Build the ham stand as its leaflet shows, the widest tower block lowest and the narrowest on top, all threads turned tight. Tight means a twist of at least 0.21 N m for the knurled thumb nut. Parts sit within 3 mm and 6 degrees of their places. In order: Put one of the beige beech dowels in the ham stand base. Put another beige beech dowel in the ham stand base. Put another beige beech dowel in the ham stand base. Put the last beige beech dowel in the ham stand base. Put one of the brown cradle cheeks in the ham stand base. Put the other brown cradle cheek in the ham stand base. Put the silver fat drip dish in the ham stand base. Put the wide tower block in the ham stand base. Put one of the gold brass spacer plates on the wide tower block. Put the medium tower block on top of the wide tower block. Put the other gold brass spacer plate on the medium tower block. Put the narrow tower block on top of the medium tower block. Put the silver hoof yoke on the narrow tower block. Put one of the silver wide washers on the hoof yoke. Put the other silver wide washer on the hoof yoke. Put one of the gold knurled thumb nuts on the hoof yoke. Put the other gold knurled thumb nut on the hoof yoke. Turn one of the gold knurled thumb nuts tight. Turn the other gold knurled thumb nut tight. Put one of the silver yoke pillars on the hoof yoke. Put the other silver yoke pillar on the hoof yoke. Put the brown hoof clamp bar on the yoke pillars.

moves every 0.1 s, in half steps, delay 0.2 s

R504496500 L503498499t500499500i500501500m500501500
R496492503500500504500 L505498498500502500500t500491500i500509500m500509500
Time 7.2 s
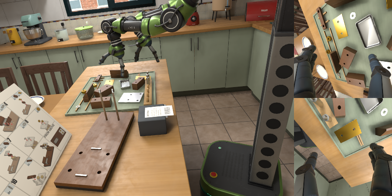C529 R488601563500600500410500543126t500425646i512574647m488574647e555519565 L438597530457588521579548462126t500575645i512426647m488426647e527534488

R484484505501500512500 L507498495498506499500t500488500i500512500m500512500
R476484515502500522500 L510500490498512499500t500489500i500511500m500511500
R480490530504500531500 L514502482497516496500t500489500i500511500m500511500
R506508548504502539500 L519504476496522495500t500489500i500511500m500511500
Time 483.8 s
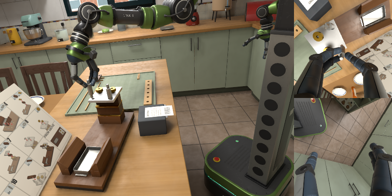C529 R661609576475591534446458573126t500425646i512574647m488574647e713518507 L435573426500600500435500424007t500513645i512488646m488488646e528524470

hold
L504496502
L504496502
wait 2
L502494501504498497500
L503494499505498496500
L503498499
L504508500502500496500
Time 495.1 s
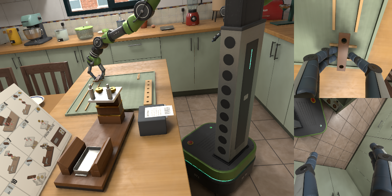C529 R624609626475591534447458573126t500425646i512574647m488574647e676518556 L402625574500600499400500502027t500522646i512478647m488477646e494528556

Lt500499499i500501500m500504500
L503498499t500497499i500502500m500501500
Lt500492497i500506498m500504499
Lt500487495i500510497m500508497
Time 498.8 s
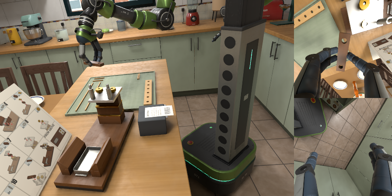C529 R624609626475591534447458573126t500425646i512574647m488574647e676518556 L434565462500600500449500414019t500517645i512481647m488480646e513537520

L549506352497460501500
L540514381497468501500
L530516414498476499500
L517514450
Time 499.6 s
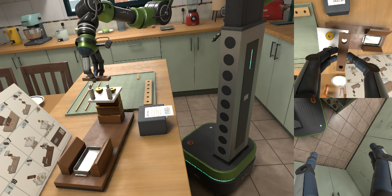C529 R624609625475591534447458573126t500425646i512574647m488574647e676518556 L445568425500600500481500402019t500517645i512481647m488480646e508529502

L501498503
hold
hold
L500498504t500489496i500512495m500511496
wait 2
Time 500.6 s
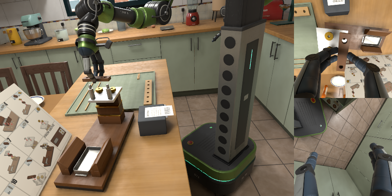C529 R624609625475591534447458573126t500425646i512574647m488574647e676518556 L445568425500600500482500402019t500517645i512482646m488481646e508529503

L502524501
L501526503
L501528503
L501530503
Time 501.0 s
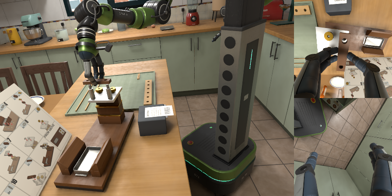C529 R624609625475591534447458573126t500425646i512574647m488574647e676518556 L444571425501600502485502401019t500517645i512482646m488481646e508528502

L501524503
hold
hold
hold
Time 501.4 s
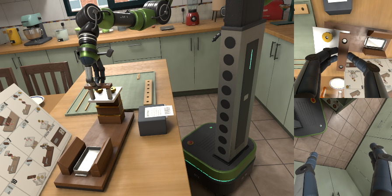C529 R624609625475591534447458573126t500425646i512574647m488574647e676518556 L444576425501600502485503401019t500517645i512482646m488481646e508528502

Lt500491497i500509497m500507497
Lt500497499i500503499m500503499
L501498503t500501500i500499500m500499500
Lt500502500i500498500m500498500
Lt500503500i500497500m500497500
L501494503t500504500i500496500m500496500
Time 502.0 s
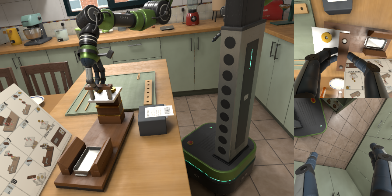C529 R624609625475591534447458573126t500425646i512574647m488574647e676518556 L445576425501600502485502401020t500518645i512481646m488480646e508528502

L502480501t500514500i500488500m500488500
L502460501t500518500i500484500m500483500
L502430501m500487500
L501406503i500492500
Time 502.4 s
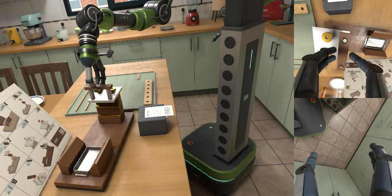C529 R624609625475591534447458573126t500425646i512574647m488574647e676518556 L444576425501600502485502401031t500524646i512476646m488475646e508528502

L501388503
L503386504
L503400504t500501500m500499501
L501420503
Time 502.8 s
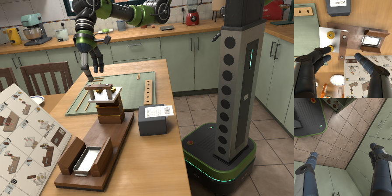C529 R624609625475591534447458573126t500425646i512574647m488574647e676518556 L444564425501600502485502401058t500538645i512463646m488463646e507527501

L501450503
hold
hold
hold
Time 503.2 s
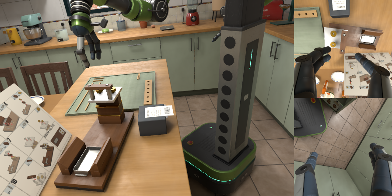C529 R624609625475591534447458573126t500425646i512574647m488574647e676518556 L445551425501600502485502401060t500539645i512462646m488461647e505524499

hold
hold
hold
hold
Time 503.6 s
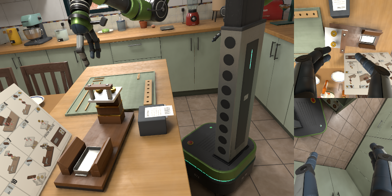C529 R624609625475591534447458573126t500425646i512574647m488574647e676518556 L444550425501600502485502401060t500539645i512462646m488461647e504524498

hold
hold
hold
hold
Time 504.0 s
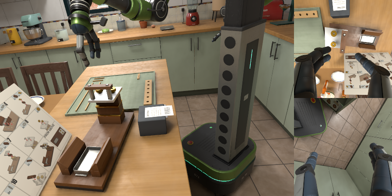C529 R624609625475591534447458573126t500425646i512574647m488574647e676518556 L445550425501600502485502401060t500539645i512462646m488461647e504524498

hold
hold
hold
hold
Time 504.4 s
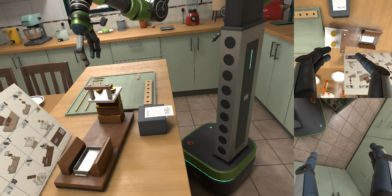C529 R624609625475591534447458573126t500425646i512574647m488574647e676518556 L444550425501600502485502401060t500539645i512462646m488461647e504524498

done
